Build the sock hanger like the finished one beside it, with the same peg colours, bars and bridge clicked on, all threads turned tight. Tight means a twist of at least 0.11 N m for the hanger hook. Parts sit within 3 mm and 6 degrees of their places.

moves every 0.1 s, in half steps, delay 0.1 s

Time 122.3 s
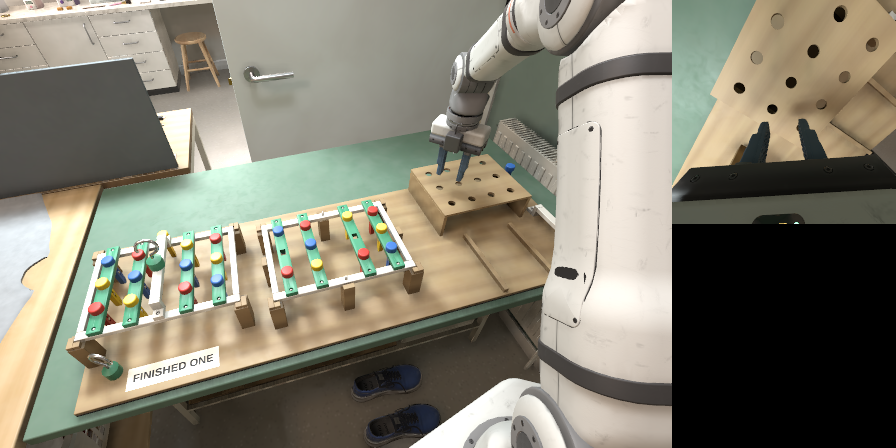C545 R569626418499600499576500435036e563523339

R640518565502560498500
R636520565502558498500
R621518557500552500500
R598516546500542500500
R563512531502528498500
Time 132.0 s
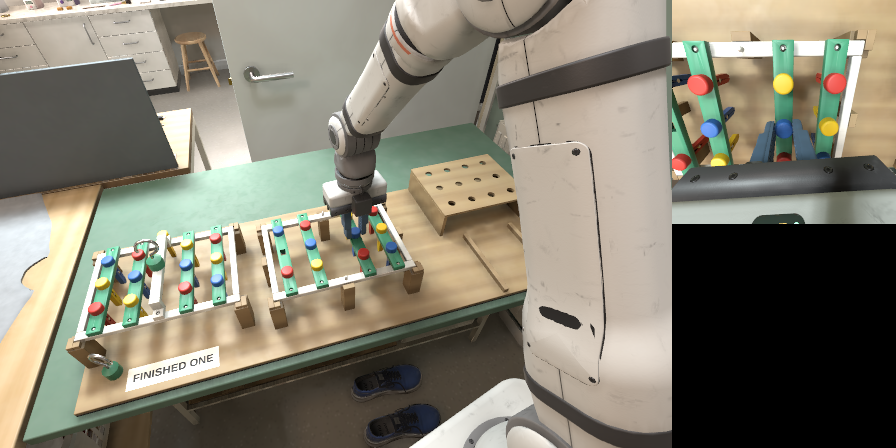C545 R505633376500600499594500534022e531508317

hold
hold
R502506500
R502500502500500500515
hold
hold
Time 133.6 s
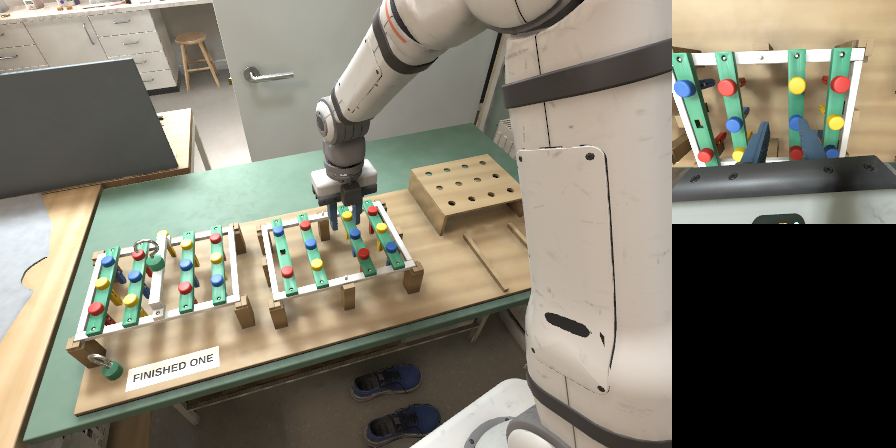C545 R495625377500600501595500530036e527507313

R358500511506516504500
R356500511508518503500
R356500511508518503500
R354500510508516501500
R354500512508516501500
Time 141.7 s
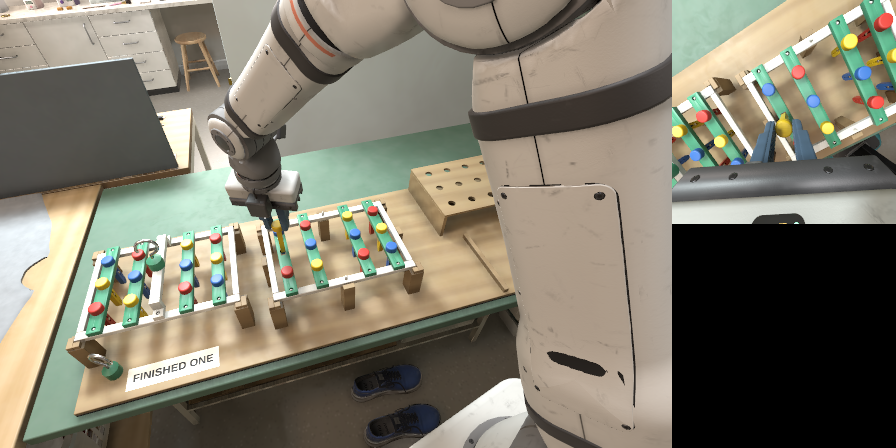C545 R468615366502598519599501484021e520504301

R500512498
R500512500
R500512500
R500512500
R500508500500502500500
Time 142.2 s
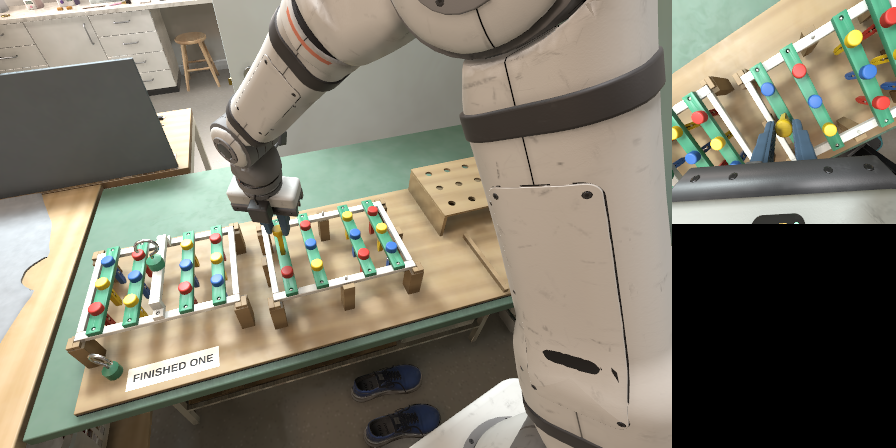C545 R468618366502598519599501484021e519505302

hold
hold
hold
R500522500
R502544500
R500562500
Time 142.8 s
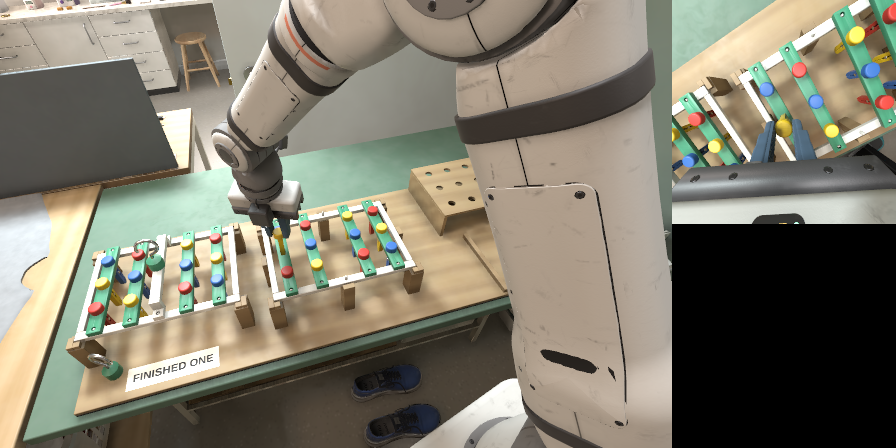C545 R468622366502598519598501483021e518506304

R500564500
R500554500
R500538500
R500520500
hold
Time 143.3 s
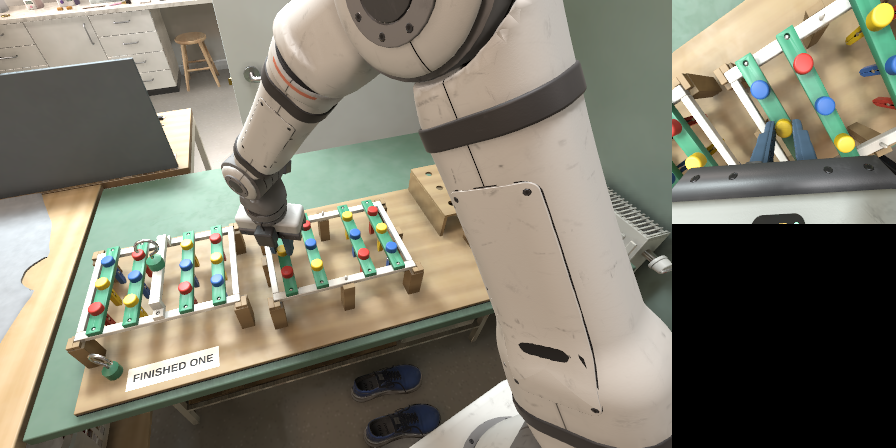C545 R468632366502598519598501483021e514510308

hold
R500506500
R500502500500500500515
R500500500
hold
hold
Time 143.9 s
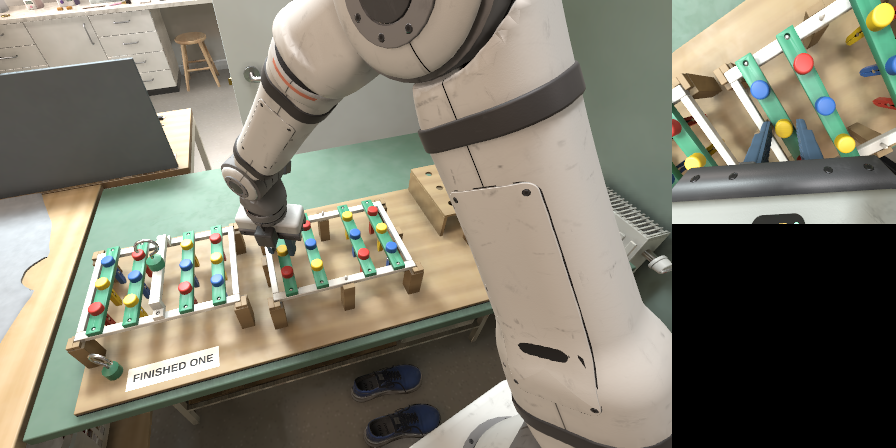C545 R468632366502598519598501483036e514510307

R500496500
R500488500
R502476500500498500497
R508468501
R518468503
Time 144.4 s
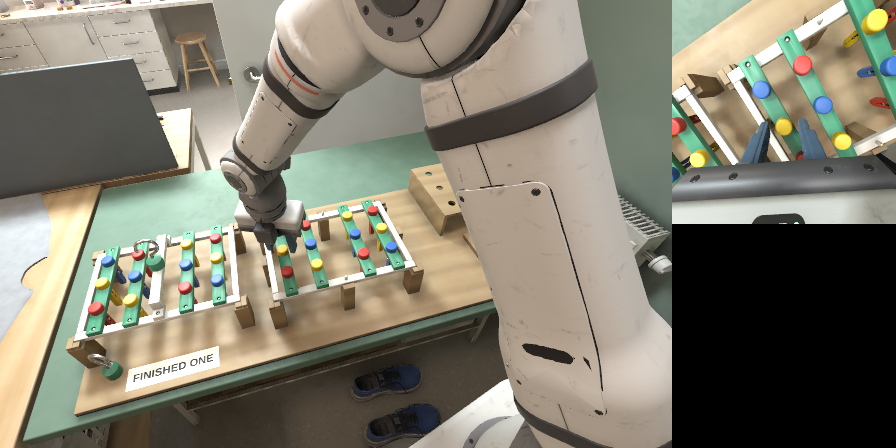C545 R468628366502598519599501484033e516508306

R547478508498498500500
R579492512496494500500
R614498519496490500500
R634500521496490500500
R644500523496488500500
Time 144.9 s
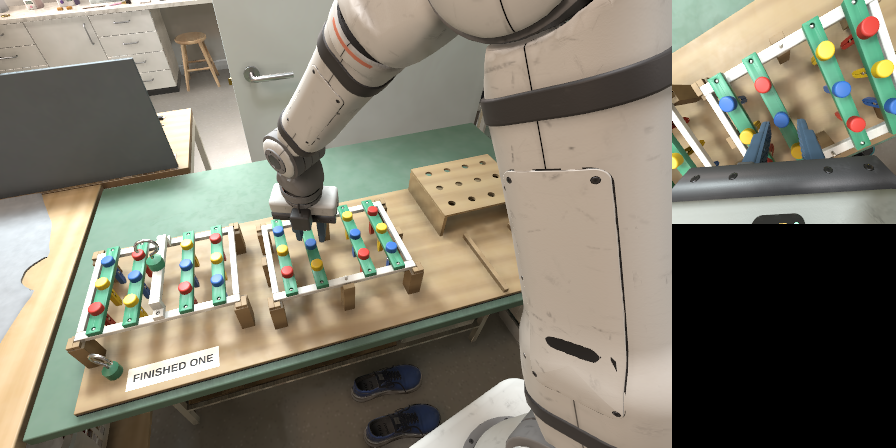C545 R490626370500599517599501489033e528503305

R648500522494488500500
R648500524494488498500
R648500524496490498500
R648500524496488498500
R650500524496488498500
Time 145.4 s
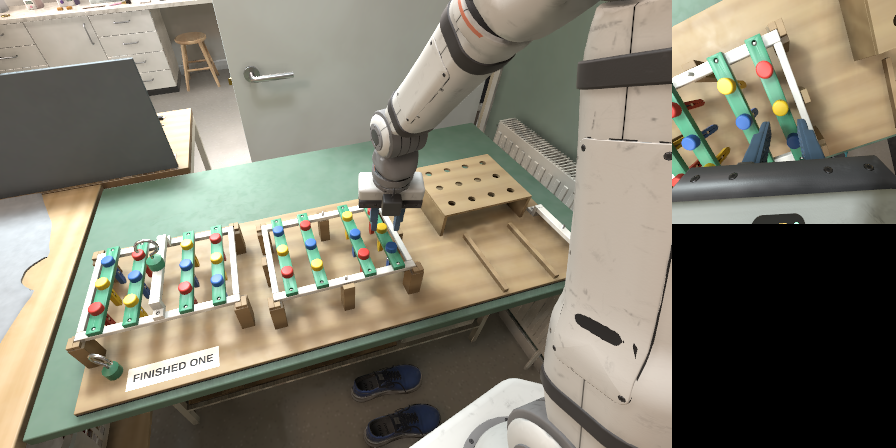C545 R527626376499599513600502500033e544500306

R650500524494488498500
R650502524494488498500
R650506524494488498500
R651510526496488498500
R651512526496488496500
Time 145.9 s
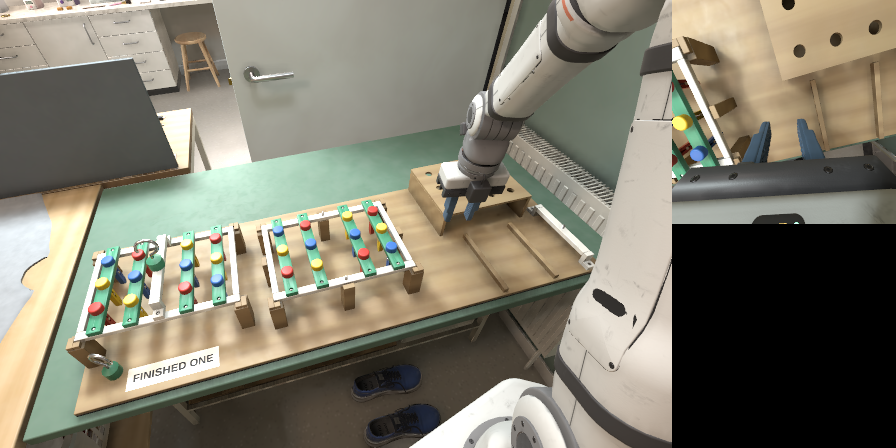C545 R565627381497600508599502510033e559503311

R651512526496488496500
R650512524496488496500
R651512526494490496500
R649512526494490496500
R644512525496488496500
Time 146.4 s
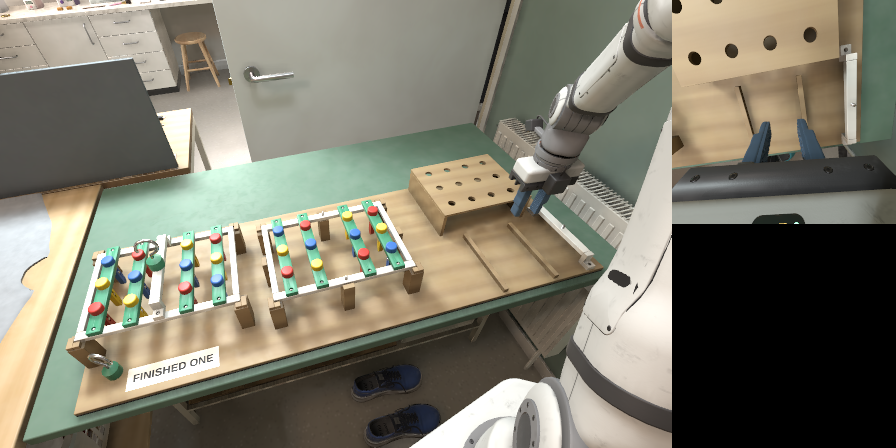C545 R603629387499600503598501520033e576510320

R628512522496490498500
R606510518498492498500
R567508513498494498500
R535504507
R512502503
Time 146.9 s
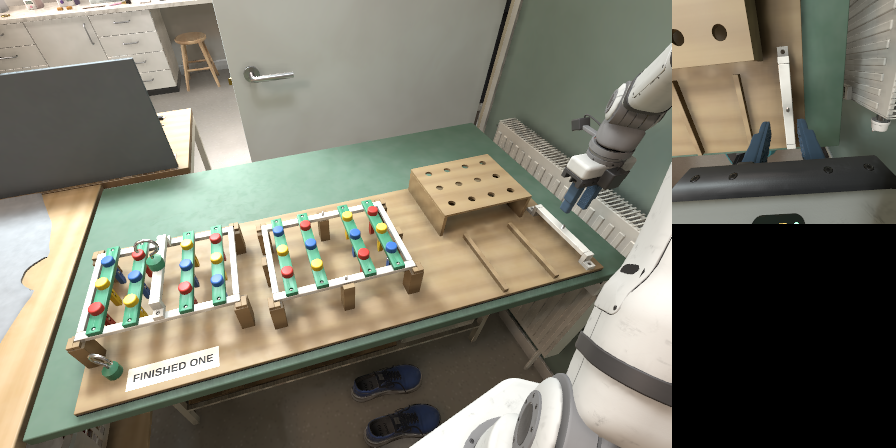C545 R625632391499600501596501526033e588518325

hold
hold
hold
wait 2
R500506502
R500516502
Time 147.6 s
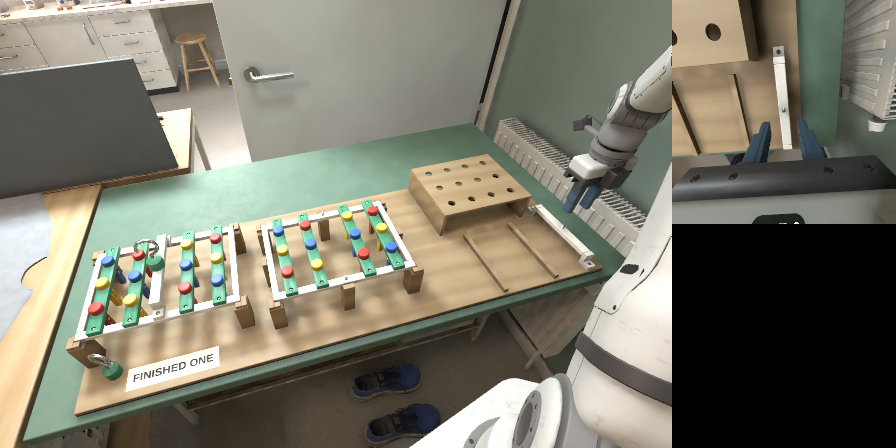C545 R626632391500600501596500526033e588519326

R500538502
R498558500
R498572500
R500570500
R500552500
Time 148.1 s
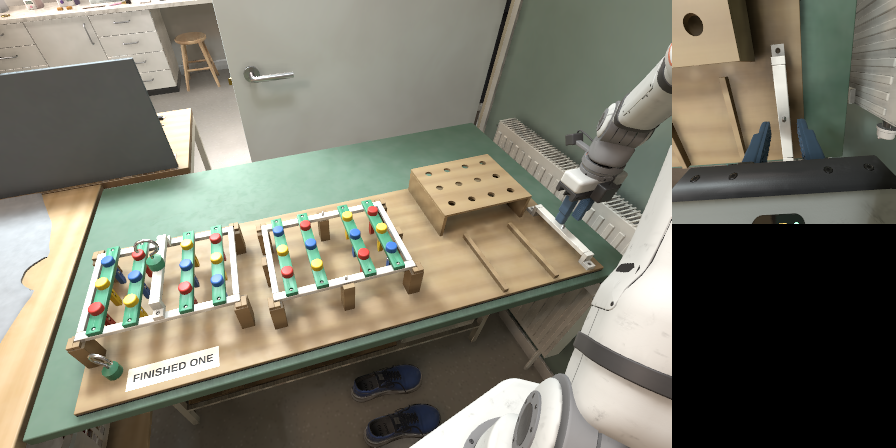C545 R626645391500600501596500526033e591525331

R500530500500498498475
hold
R500502500500500500500
hold
hold
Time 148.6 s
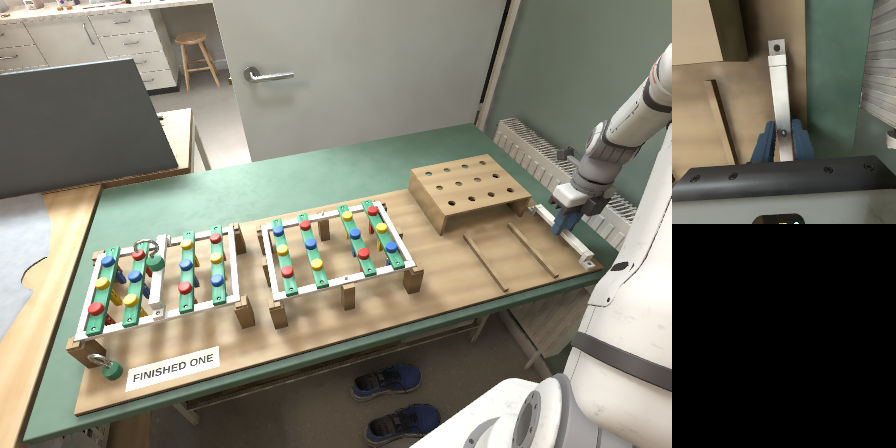C545 R626650391500600500596500527018e592527333

hold
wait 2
R500488500
R500470500
R498436500
R496406498
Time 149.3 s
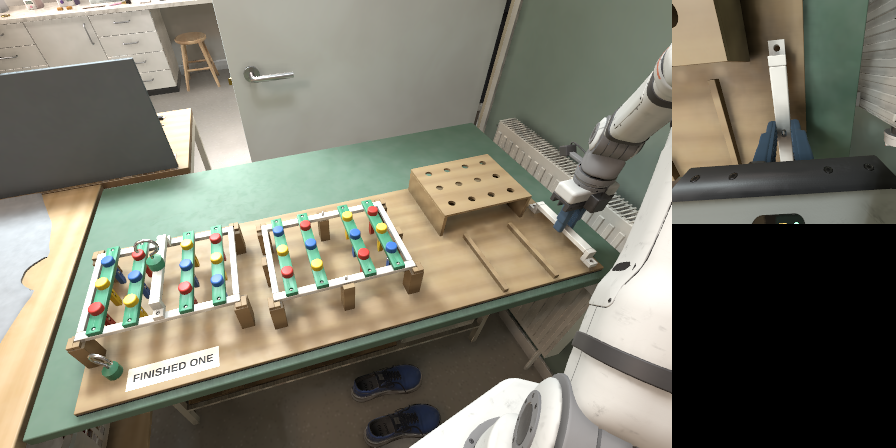C545 R626644391500600500596500527017e590524331

R482390497
R459392493
R423416490
R392444485
R370474480
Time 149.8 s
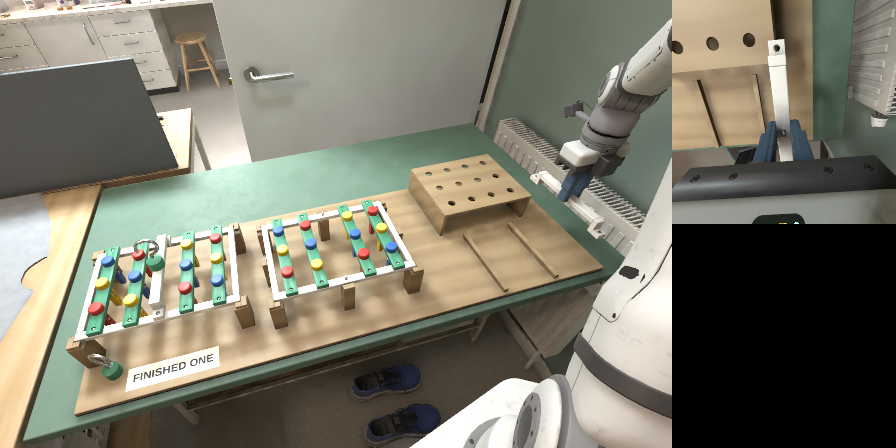C545 R612622389500600501596500527017e578511320

R360490479
R354500480
R352500480
R352500480
R352500480
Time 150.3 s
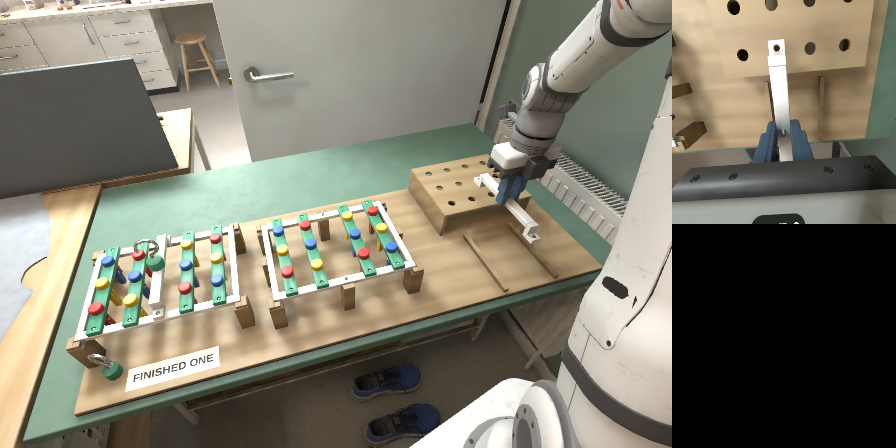C545 R575620384500600501596499527017e562503313

R352500480
R352500480
R352500478
R352500480
R352502480
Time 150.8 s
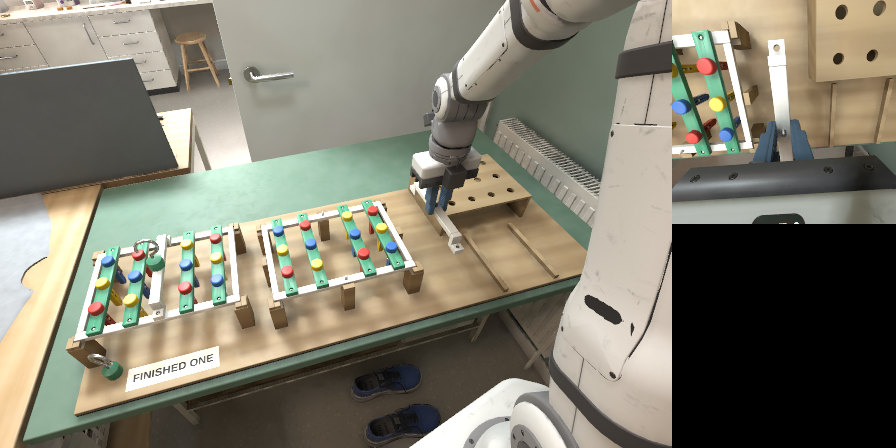C545 R538620379500600501596500527017e548501308

R352502480
R354500480
R358502481
R374514484
R399528486
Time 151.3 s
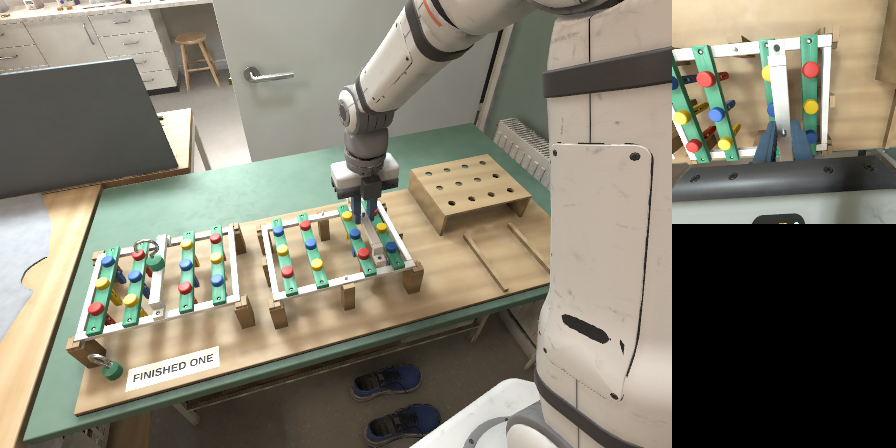C545 R503621374500600500596500527017e534503309

R435532493
R466528497
R488516501
R496506500
hold
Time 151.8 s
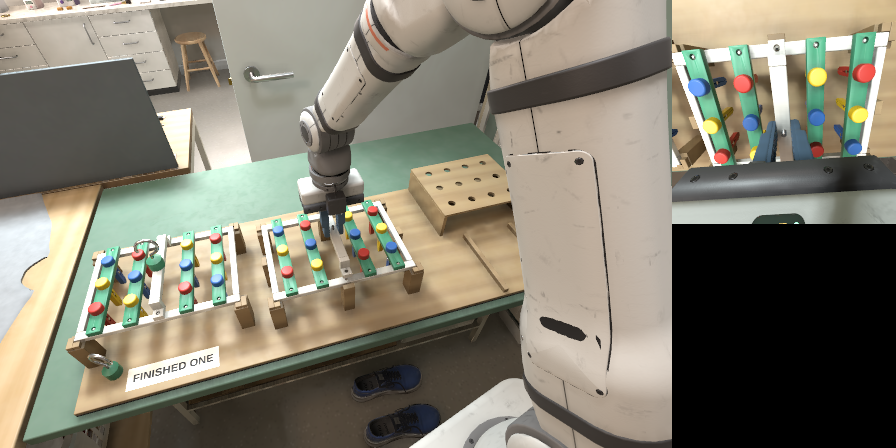C545 R493627373499600500596501527017e528506312

hold
R500502500
R500506502498500498500
R500508502
R498510502
R500512498
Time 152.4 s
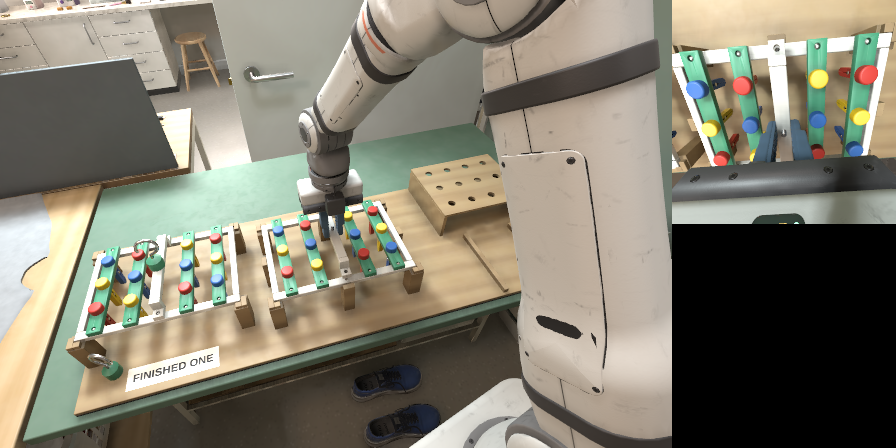C545 R493628373500600499596500527017e527507313

R500512498
R500512500
R500512500
R500512500
R500516500
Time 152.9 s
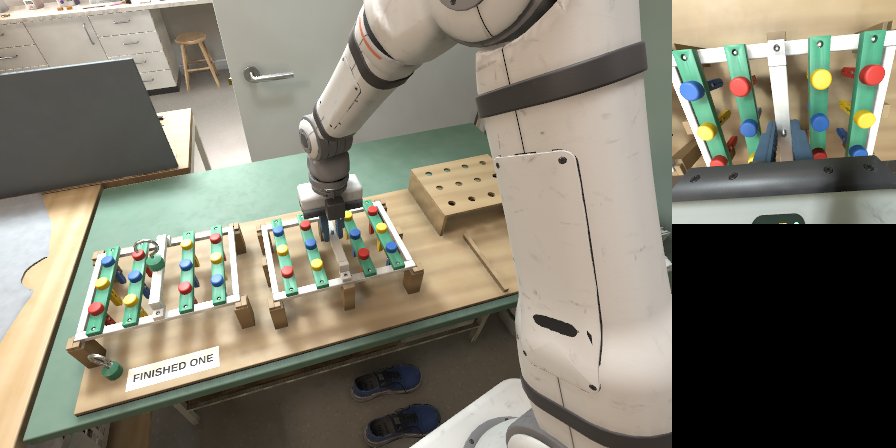C545 R493630373500600500596500527017e527508314

R500520500
R500526500
R500528500
hold
hold
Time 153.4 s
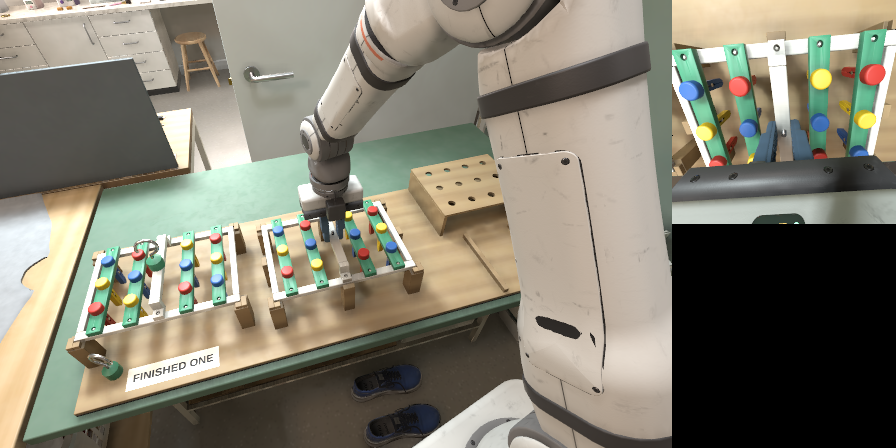C545 R493631373500600500596500527017e526508315

R500514500
R500502500
R500500500
R500498500498500500511
hold
hold
